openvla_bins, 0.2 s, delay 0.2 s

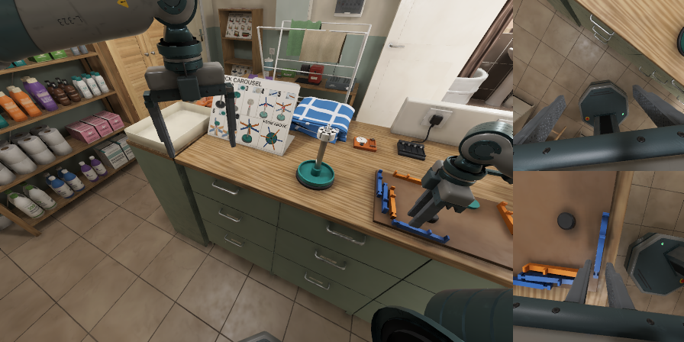R 457 137 551, 0 74 67, -44 60 -67, 27. L -125 -59 444, 0 74 67, 96 -20 22, 128. Base. Camera 540, 0 -74 -67

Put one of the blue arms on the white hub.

128 128 128 128 128 128 54 128 128 128 128 128 128 255 128 128 128
